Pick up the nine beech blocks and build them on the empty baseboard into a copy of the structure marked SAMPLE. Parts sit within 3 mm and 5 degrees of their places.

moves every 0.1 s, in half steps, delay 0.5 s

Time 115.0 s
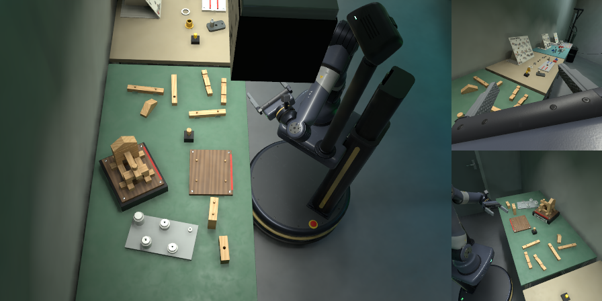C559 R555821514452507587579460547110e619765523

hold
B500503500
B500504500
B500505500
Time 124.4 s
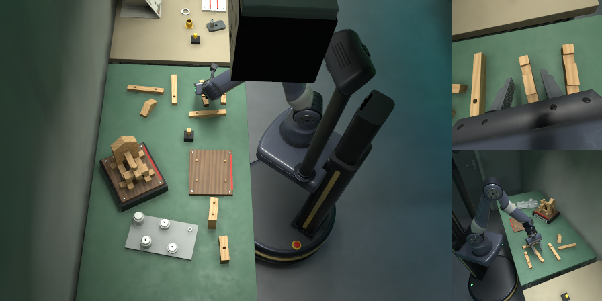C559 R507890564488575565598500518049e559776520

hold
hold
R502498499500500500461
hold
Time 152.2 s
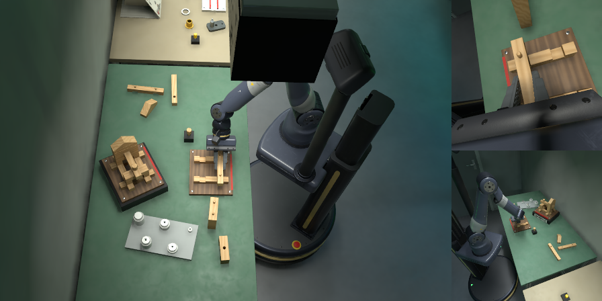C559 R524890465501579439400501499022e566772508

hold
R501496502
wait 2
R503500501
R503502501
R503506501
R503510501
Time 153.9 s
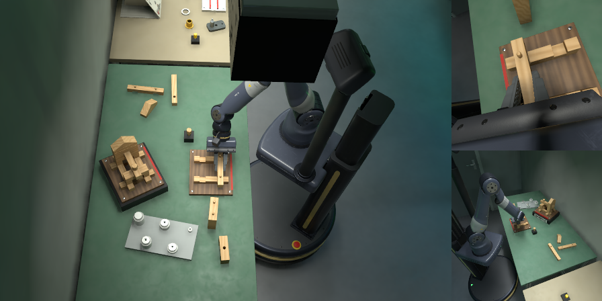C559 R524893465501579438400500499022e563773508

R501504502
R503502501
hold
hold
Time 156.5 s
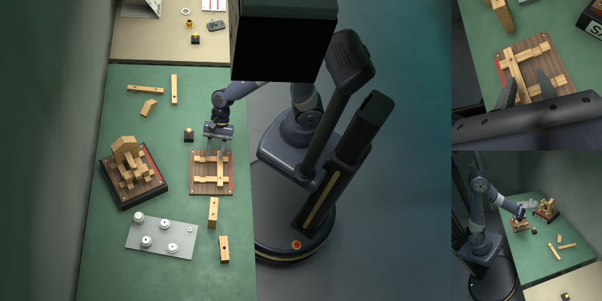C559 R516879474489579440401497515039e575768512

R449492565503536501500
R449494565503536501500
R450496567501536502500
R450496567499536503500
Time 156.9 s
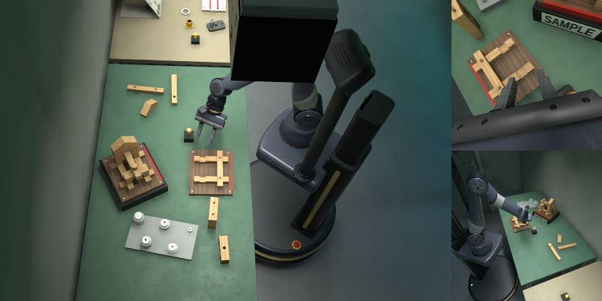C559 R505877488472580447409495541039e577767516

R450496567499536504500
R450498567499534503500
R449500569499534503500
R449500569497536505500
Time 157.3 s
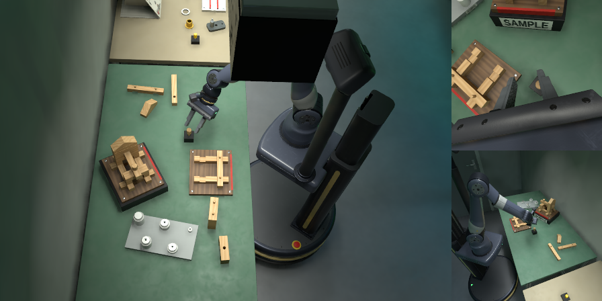C559 R493875502458580457423494564039e575768519

R447502572497536505500
R446504572497534505500
R444506575496536506500
R443508577496536506500
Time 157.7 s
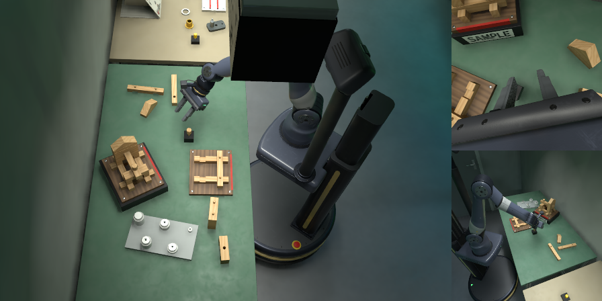C559 R481875516447579469443494582039e571769522

R442512582496534508500
R440518582496532508500
R442524580496532508500
R445530577496528508500
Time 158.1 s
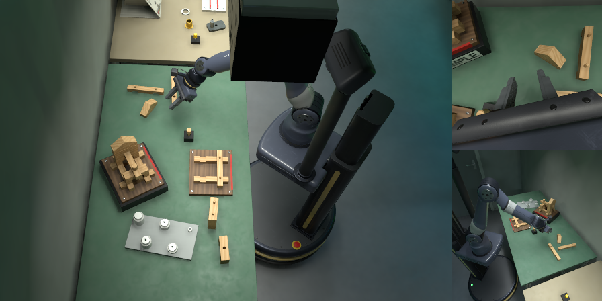C559 R469876532438576482467495594039e565773526

R456534565496522506500
R465536549497516503500
R476530531
R488522521500504500500
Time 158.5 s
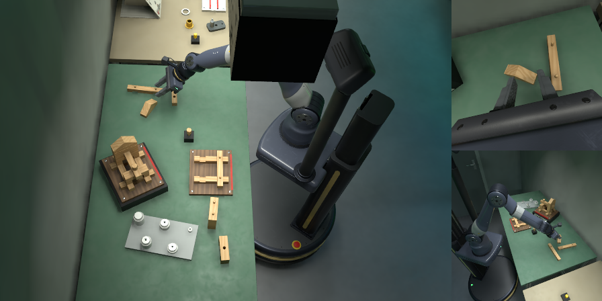C559 R455880550431573496492498600039e556779531

R497510509
R501502502
hold
hold
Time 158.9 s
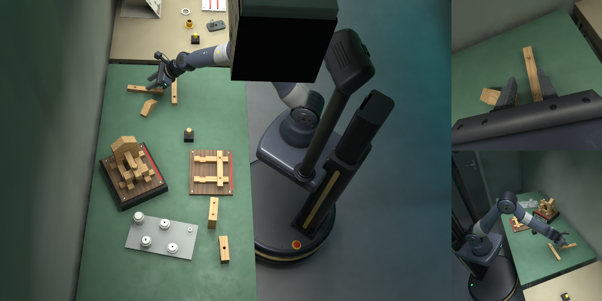C559 R446887562429571504507501600039e546789537

hold
hold
hold
R504496499
hold
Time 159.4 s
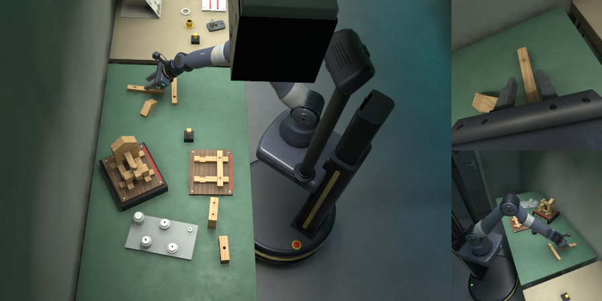C559 R444890564430571505508501600039e543792539

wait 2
R496514499
R492530501
R487538500
R487536500
R492528501
R496518501
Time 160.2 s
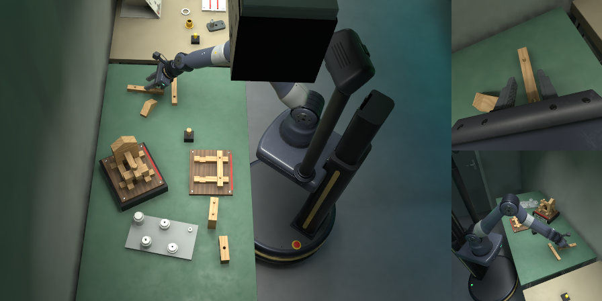C559 R444890564430571505508501600039e543791539

R500508500
hold
hold
R503498501500500500471
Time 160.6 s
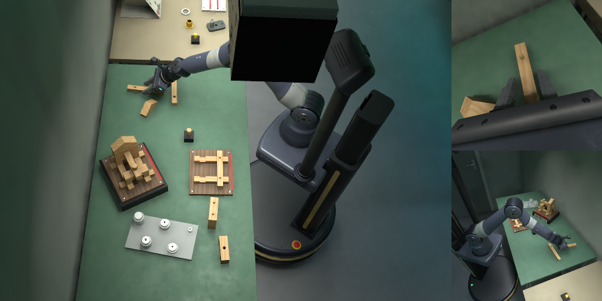C559 R441898564430571505508501600039e539797540

hold
hold
hold
hold
hold
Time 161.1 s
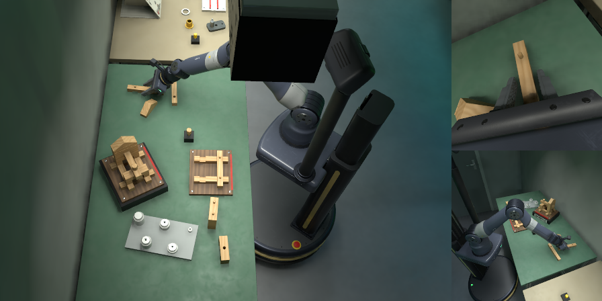C559 R441900564430571505508501600039e537799540

R502496499
R502484499
R502468499
R503452501
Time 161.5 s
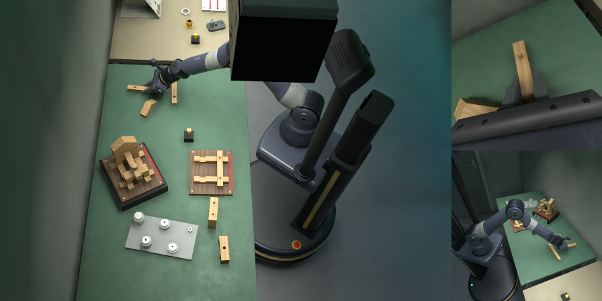C559 R441900564430571505508501600022e537799540

R503448501
R503464501
hold
hold
hold
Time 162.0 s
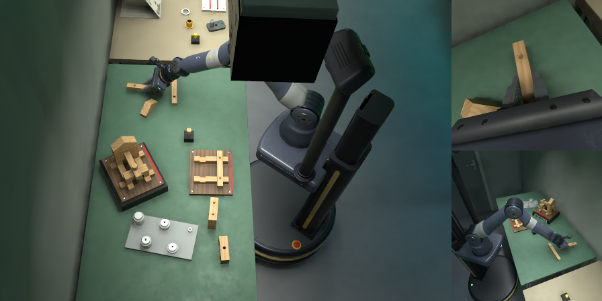C559 R440896564430571505508501600022e538797540

R507480489501496502500
R514462479503490501500
R526450462504484501500
R535448447506478498500
R545454431505472496500
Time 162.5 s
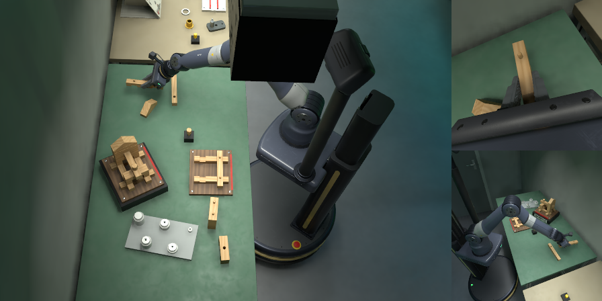C559 R440890565430571505508501600022e541794539

R549464423504468494500
R550474421504466494500
R551482423504466494500
R551488425504464494500
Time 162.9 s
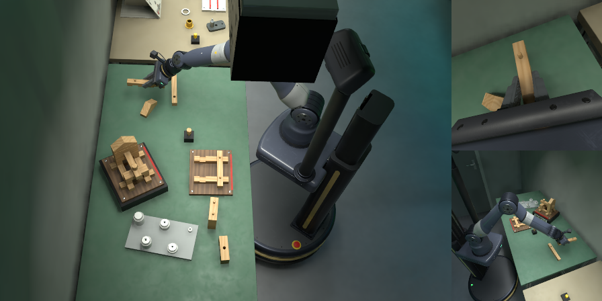C559 R443884560429570502501499600022e546789537

R548492428503464497500
R547496430503466497500
R547500430501466497500
R545500431501464497500
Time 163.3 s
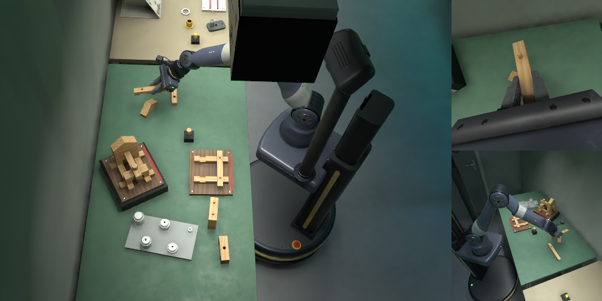C559 R453876544432573489478495598022e555780531

R546502433501464497500
R546504435499464498500
R546504435497464499500
R544506435497466499500
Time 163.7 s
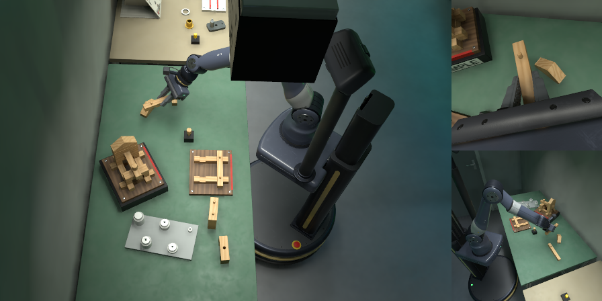C559 R464874528439575475454492588022e561775527

R544508435497466499500
R547510437497464499500
R546510435496464499500
R546512435496466499500
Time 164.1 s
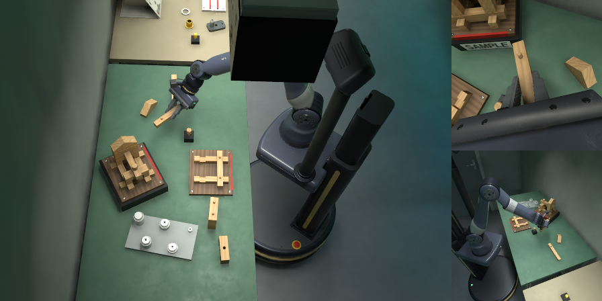C559 R474875512449577460431492572022e564773523

R548514434494466500500
R548516434494466500500
R551516435494466500500
R553518430493466498500
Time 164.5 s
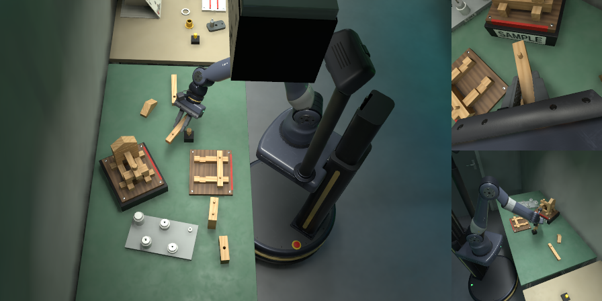C559 R483877498462576447415494552022e564773521

R550522433492468496500
R545524439494472496500
R539522452496478495500
R526522471499488496500
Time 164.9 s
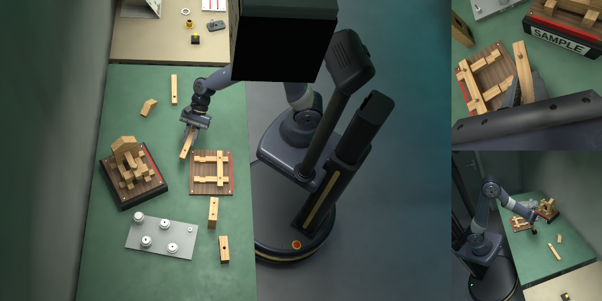C559 R493880483478574437404495528022e562774517

R512520486499496498500
R505512496
hold
hold
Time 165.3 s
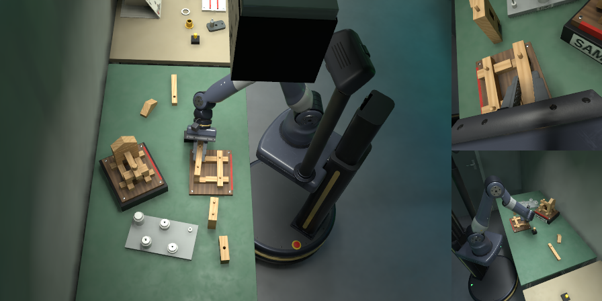C559 R504885469496571430400498504022e557777512

hold
hold
hold
R501500502
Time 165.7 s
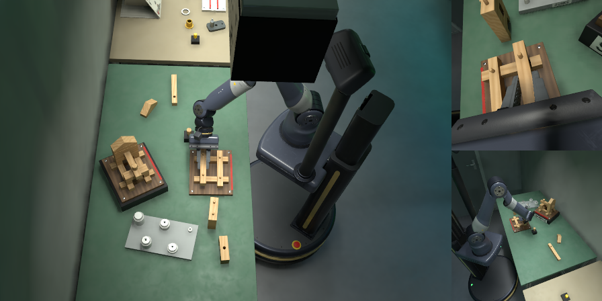C559 R507890464501571430400500499022e554779510

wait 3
R501502502498498501500
R501508502
R500512500
R503512501
R503510503
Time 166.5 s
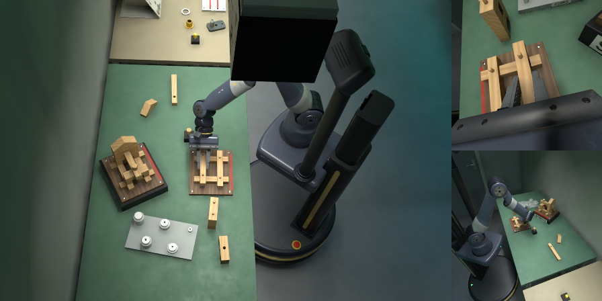C559 R507890464501571430400500499022e554779510

R503508503
R502504499
R501504497
R501506497
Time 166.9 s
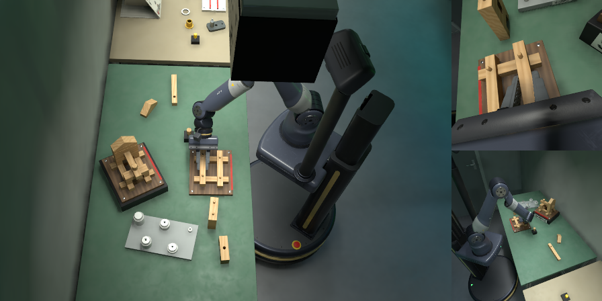C559 R507892464501570429400500498022e552780510

R503510501
R503512501
R503516501
hold
